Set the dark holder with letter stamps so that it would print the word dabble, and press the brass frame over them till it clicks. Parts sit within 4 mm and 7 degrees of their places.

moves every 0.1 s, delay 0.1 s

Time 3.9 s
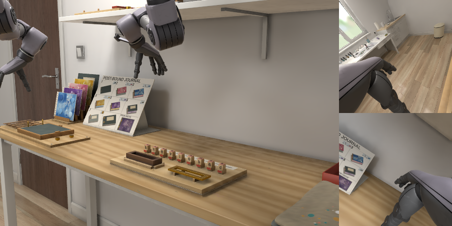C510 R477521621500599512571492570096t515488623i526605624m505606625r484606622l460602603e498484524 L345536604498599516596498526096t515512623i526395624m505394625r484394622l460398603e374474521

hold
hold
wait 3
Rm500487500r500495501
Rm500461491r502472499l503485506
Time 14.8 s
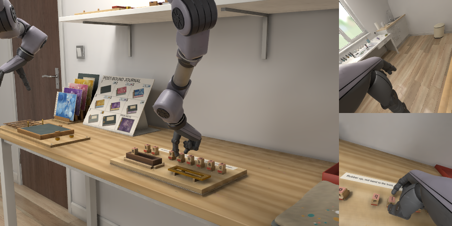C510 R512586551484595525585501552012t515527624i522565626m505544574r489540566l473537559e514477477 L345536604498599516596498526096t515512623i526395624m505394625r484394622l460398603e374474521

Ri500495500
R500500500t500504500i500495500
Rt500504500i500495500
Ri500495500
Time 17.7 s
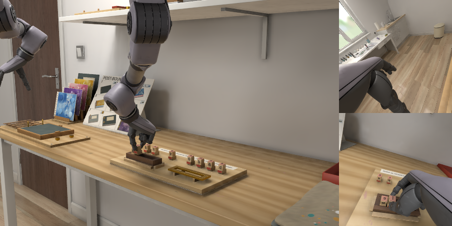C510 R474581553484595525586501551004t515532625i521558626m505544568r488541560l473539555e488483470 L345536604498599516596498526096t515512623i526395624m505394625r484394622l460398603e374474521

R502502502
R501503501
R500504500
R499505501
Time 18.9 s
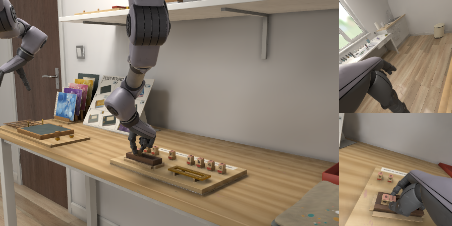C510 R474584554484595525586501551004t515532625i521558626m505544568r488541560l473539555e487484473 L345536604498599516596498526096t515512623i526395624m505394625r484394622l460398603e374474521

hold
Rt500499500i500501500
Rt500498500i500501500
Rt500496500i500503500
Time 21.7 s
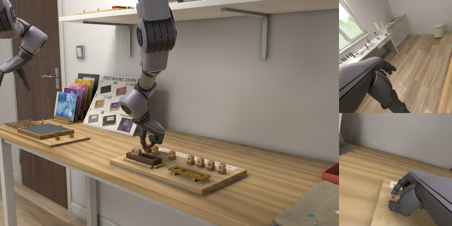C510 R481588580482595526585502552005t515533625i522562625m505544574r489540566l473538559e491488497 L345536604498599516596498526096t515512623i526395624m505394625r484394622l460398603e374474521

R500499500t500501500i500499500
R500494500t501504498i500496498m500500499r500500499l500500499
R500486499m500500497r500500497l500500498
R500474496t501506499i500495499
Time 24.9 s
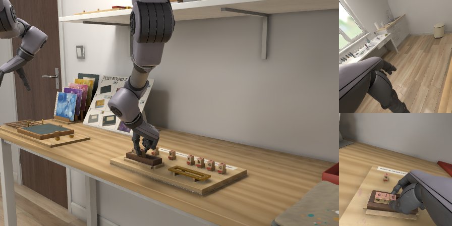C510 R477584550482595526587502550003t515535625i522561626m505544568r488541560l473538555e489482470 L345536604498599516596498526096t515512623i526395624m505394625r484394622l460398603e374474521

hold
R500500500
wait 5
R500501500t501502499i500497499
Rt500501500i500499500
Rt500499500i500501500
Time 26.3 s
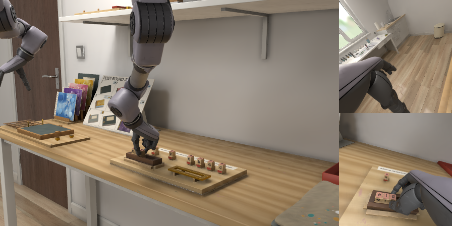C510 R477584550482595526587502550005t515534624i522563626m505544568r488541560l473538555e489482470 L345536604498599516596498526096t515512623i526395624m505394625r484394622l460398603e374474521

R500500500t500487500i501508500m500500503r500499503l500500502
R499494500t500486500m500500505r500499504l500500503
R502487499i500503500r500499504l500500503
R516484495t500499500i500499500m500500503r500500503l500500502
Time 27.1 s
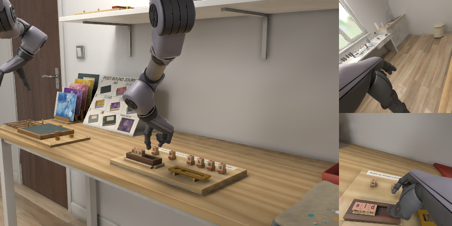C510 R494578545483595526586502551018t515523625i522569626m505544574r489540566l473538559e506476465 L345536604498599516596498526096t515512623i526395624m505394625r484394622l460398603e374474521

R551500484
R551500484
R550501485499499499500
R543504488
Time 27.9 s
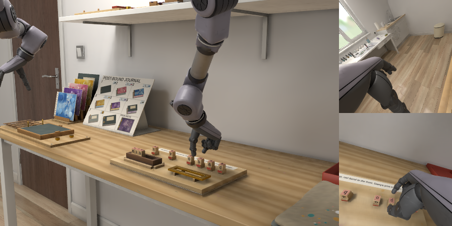C510 R526582535483595525586501552018t515523625i522569626m505544574r489540566l473538559e526466468 L345536604498599516596498526096t515512623i526395624m505394625r484394622l460398603e374474521

hold
R500500500
hold
R500501500t500502500i500497500
R502507502t500505500i500494500
R503512503
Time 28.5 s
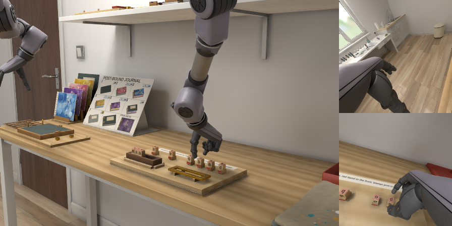C510 R526583535483595525586501552016t515524625i522568626m505544574r489540566l473538559e525468469 L345536604498599516596498526096t515512623i526395624m505394625r484394622l460398603e374474521

R502512503t500505500i500494500
R501509501t500505500i500494500
R501505500i500494500
R500502500t500505500i500493500
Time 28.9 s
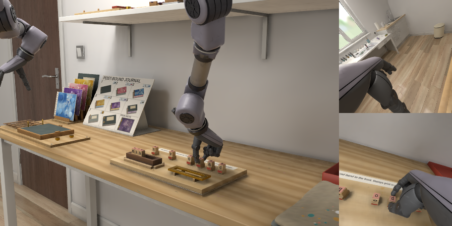C510 R527587536483595525586501552007t515530625i522560626m505544574r489540566l473538559e522470471 L345536604498599516596498526096t515512623i526395624m505394625r484394622l460398603e374474521

Rt500501499i500497499
Rt500505498i499494497m500500499r500500499l500500499
Rm500500497r500500497l500500497
R500499500t501507499i500494499
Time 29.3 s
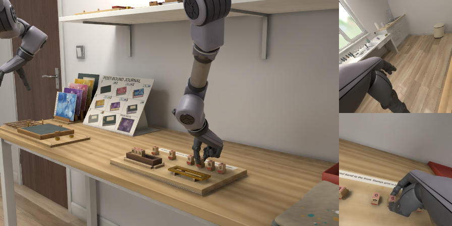C510 R527587536483595525586501552005t515531624i521558625m505544574r489540565l473538559e522470472 L345536604498599516596498526096t515512623i526395624m505394625r484394622l460398603e374474521

R500493500m500500497r500500497
R499484500m500500497r500500497l500501498
R494472501
R485466504
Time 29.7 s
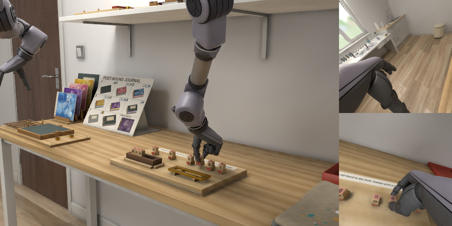C510 R527583536484595525586501552004t514532625i521558627m505544570r489540561l473538556e526466469 L345536604498599516596498526096t515512623i526395624m505394625r484394622l460398603e374474521

R469476507
R454490511500501500500
R445498512
R445500512
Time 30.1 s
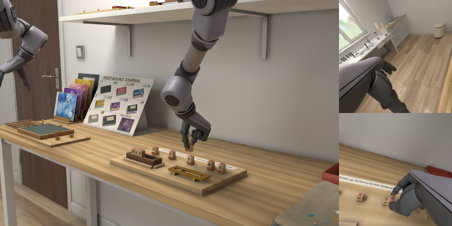C510 R512574539484595525586501551004t514532625i521558627m505544569r489540561l473539555e520468464 L345536604498599516596498526096t515512623i526395624m505394625r484394622l460398603e374474521

R446500512
R447501513501501501500
R453504511
R463508508500500500500
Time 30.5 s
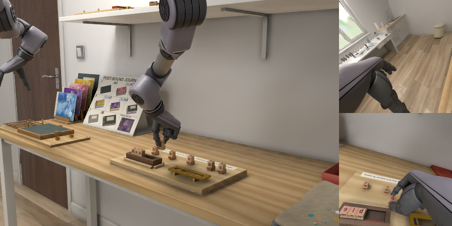C510 R489574545484595526587501550004t514532625i521558627m505544569r489540561l473539555e500476463 L345536604498599516596498526096t515512623i526395624m505394625r484394622l460398603e374474521

R479510505
R491511502i499493497m500500499r500501499
R499507500
hold
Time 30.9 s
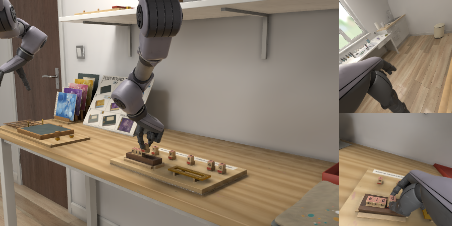C510 R481579547484595526586501550004t514532625i521558626m505544568r489541560l473539555e494479465 L345536604498599516596498526096t515512623i526395624m505394625r484394622l460398603e374474521

hold
R501500499
hold
hold
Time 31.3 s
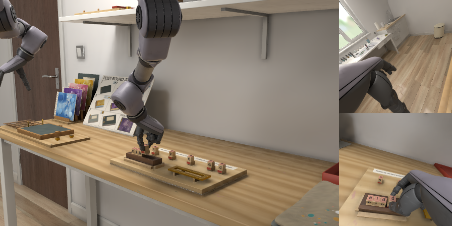C510 R481579547484595526586501550004t514532625i521557626m505544568r488541560l473539555e494479465 L345536604498599516596498526096t515512623i526395624m505394625r484394622l460398603e374474521

R500501501
R499504501
R499505501t503506498
R499505500
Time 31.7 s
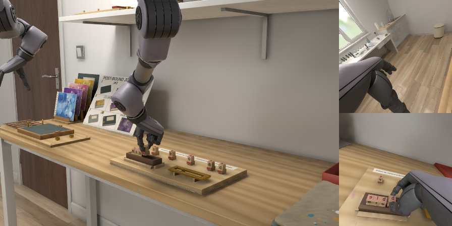C510 R481580547484595526587501550004t515532625i521557626m505544568r488541560l473539555e493480466 L345536604498599516596498526096t515512623i526395624m505394625r484394622l460398603e374474521

R500505501
R502503502
R502502502
R502503501
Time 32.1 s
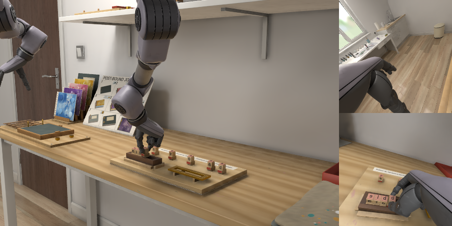C510 R481582547484595526586501550005t516531624i521557626m505544568r488541560l473539555e493480467 L345536604498599516596498526096t515512623i526395624m505394625r484394622l460398603e374474521

R500504501
R500504501
R499505501
R499504501t500506499i499495498
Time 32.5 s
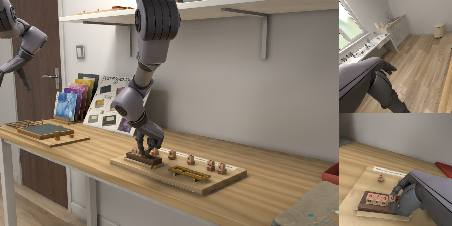C510 R481584548484595526586501550005t516531624i521557626m505544568r488541560l473539555e492481468 L345536604498599516596498526096t515512623i526395624m505394625r484394622l460398603e374474521

R499503501
hold
hold
hold
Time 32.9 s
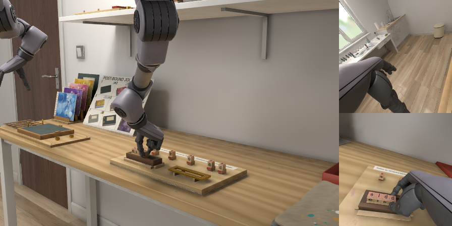C510 R481584548484595526586501550004t515531625i521557626m505544568r488541560l473539555e492481469 L345536604498599516596498526096t515512623i526395624m505394625r484394622l460398603e374474521

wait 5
R500501500t501504499i499496499
Rt500501500i500499500
Rt500499500i500501500
hold
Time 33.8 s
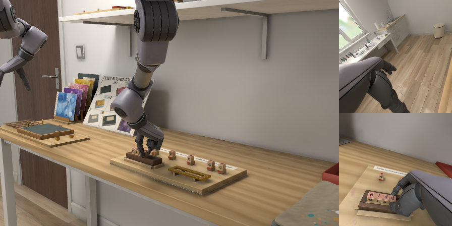C510 R481584548484595526586501550005t515531625i521559626m505544568r488541560l473539555e492481469 L345536604498599516596498526096t515512623i526395624m505394625r484394622l460398603e374474521

Rt500498500i500501500
R500501500t500498500i500501500
Rt500495500i500504500
R500500500t500491500i501508499m500500502r500499502l500499502
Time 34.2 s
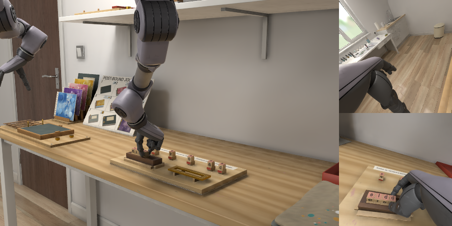C510 R481584548484595526586501550007t515530624i522560626m505544568r488541560l473539555e492481469 L345536604498599516596498526096t515512623i526395624m505394625r484394622l460398603e374474521

R500495500t500488500i501509500m500500504r500499504l500499503
R502489499m500500505r500499505l500499503
R512485495t500499500m500500504r500500504l500500502
R525485490t500504500i500501500
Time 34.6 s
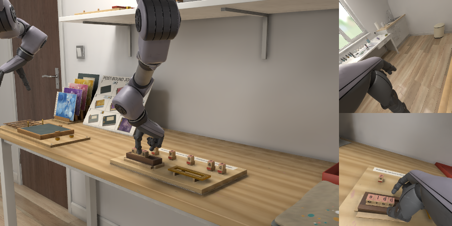C510 R483580547484595526587501550022t515519624i522569626m505543573r489540565l473538558e495480466 L345536604498599516596498526096t515512623i526395624m505394625r484394622l460398603e374474521

R537490486l500500501
R543496484m500500501r500500501
R545499484500499500500
R546500483
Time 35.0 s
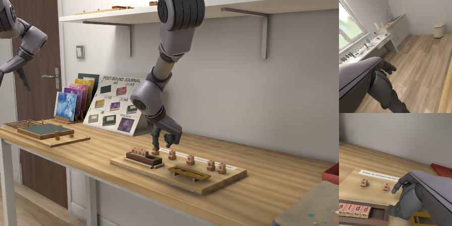C510 R500578540484595526586501551018t515524624i522569626m505543574r489540566l473538559e511473463 L345536604498599516596498526096t515512623i526395624m505394625r484394622l460398603e374474521

R547500483
R547500483
R546500483
R544501483
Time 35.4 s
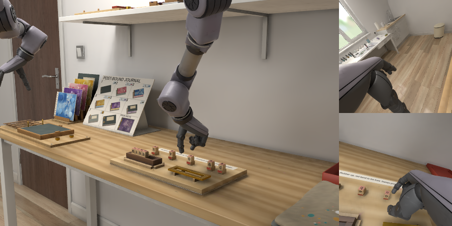C510 R521578533483595526586501551018t515524624i522569626m505543574r489540566l473538559e525465464 L345536604498599516596498526096t515512623i526395624m505394625r484394622l460398603e374474521

R537504486499499500500
R529507489
R518509493
R508509497
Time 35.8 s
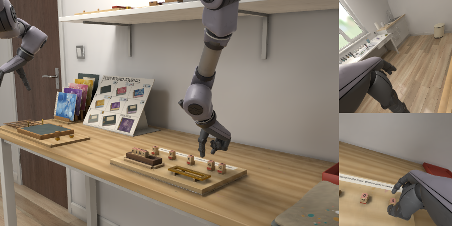C510 R534580527483595525585502552018t515524624i522569626m505543574r489540566l473538559e530462466 L345536604498599516596498526096t515512623i526395624m505394625r484394622l460398603e374474521

R501506499
R500502500
hold
hold
R501506502t500501500i500497500
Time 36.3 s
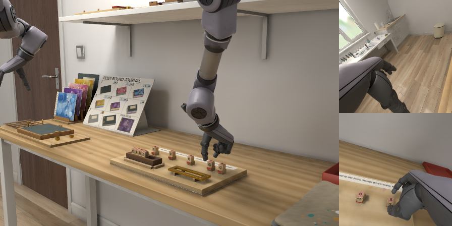C510 R534582527483595525586502552018t515524624i522569626m505543574r489540566l473538559e529463467 L345536604498599516596498526096t515512623i526395624m505394625r484394622l460398603e374474521

R503513503t500504500i499494500
R502514503
R501510501t500504500i499494500
R500505500t500504500i499494500
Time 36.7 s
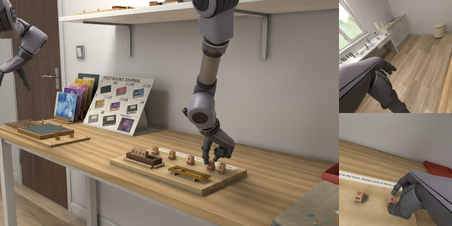C510 R535587528483595525586502552012t515527624i522564626m505543574r489540566l473538559e526467469 L345536604498599516596498526096t515512623i526395624m505394625r484394622l460398603e374474521

R500502500t500504500i499494500
Rt500504500i499494499
Rt500504500i499493499
Rt500502500i499496499
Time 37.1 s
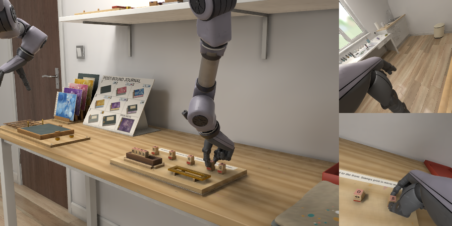C510 R535587528483595525586502552006t515530625i521558626m505543574r489540566l473538559e525467470 L345536604498599516596498526096t515512623i526395624m505394625r484394622l460398603e374474521

R500499500t501505498i500495498m500500497r500500498l500500498
R500494500r500500497
R500486500t501507498i500494498m500500497l500500497
R498474501m500500497r500500497
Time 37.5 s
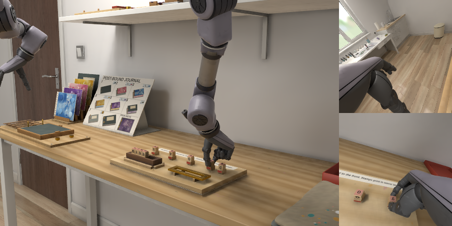C510 R535585528483595525586502552005t515531624i521557626m505544572r489540564l473538557e528465468 L345536604498599516596498526096t515512623i526395624m505394625r484394622l460398603e374474521

R491467503
R474475508t501506499i499493498m500500497r500501498l500501498
R458488512501501500500
R449497514
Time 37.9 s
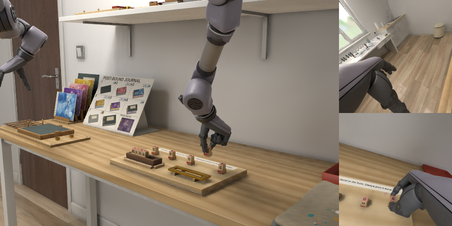C510 R528574531484596524586501552005t515531624i521557626m505544569r489541561l473538555e530461464 L346536604498599516596498526096t515512623i526395624m505394625r484394622l460398603e374474521

R450500514
R451500515500501500500
R450500515
R451500514
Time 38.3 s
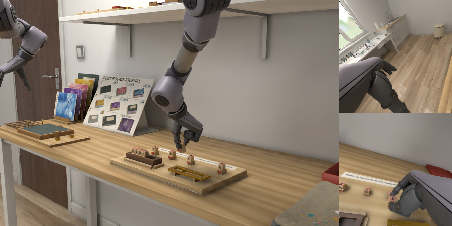C510 R506574537484595525587501550005t514531624i521557626m505544568r488541561l473539554e515470461 L345536604498599516596498526096t515512623i526395624m505394625r484394622l460398603e374474521

R452501515
R460505512
R469509509
R483511504
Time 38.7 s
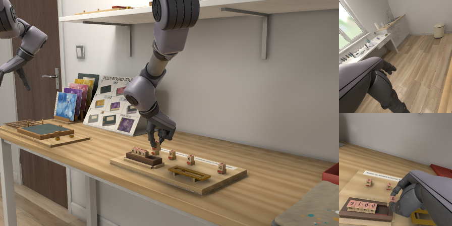C510 R487576543484595525587501550005t514531624i521557626m505544568r488541561l473539554e499476462 L345536604498599516596498526096t515512623i526395624m505394625r484394622l460398603e374474521

R494510502
hold
R500502500
hold
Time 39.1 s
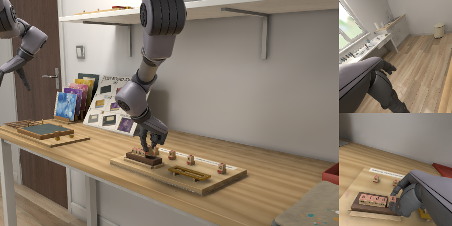C510 R484579544484595525587501550005t514531624i521557626m505544568r488541561l473539554e496478463 L345536604498599516596498526096t515512623i526395624m505394625r484394622l460398603e374474521

hold
hold
R500502501
R499504501
R499505501
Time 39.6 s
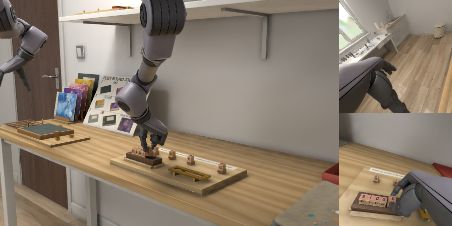C510 R484580544484595525587501550005t514531624i521557626m505544568r488541561l473539554e496478464 L345536604498599516596498526096t515512623i526395624m505394625r484394622l460398603e374474521

R499505500
R501504502
R502502503
R502502502
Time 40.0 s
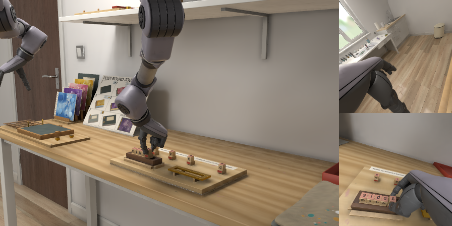C510 R484582545484595525587501550005t514531624i521557626m505544568r488541561l473539554e496479465 L345536604498599516596498526096t515512623i526395624m505394625r484394622l460398603e374474521

R501504500
R500505500
R499504501
R499504501
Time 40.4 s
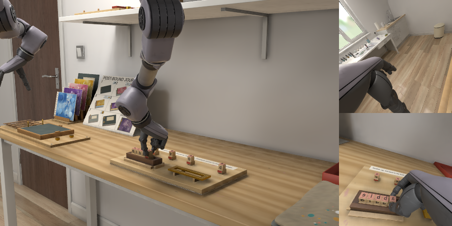C510 R484583545484595525587501550005t514531624i521557626m505544568r488541561l473539554e495480467 L345536604498599516596498526096t515512623i526395624m505394625r484394622l460398603e374474521

R499504501
hold
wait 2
Rt501504499i499496499
R500501500t500501500i500499500
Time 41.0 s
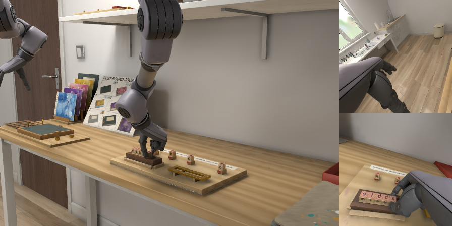C510 R484584545484595525587501550005t514531624i521557626m505544568r488541561l473539554e494480467 L345536604498599516596498526096t515512623i526395624m505394625r484394622l460398603e374474521

Rt500499500i500501500
hold
Rt500498500i500501500
Ri500501500
Rt500495500i500504500
R500500500t500491500i501510499m500500503r500499502l500499502
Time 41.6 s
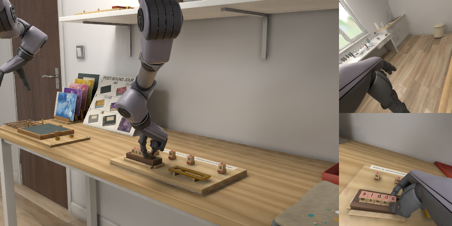C510 R484584545484595525587501550007t514529624i521559626m505544568r488541561l473539554e494480467 L345536604498599516596498526096t515512623i526395624m505394625r484394622l460398603e374474521

R500494500t500488500i501510499m500500504r500499503l500499503
R502487499t501490500m500500505r500499504l500499504
R515484494t500498500l500500503
R530486487t500503500m500500502r500500502l500500502
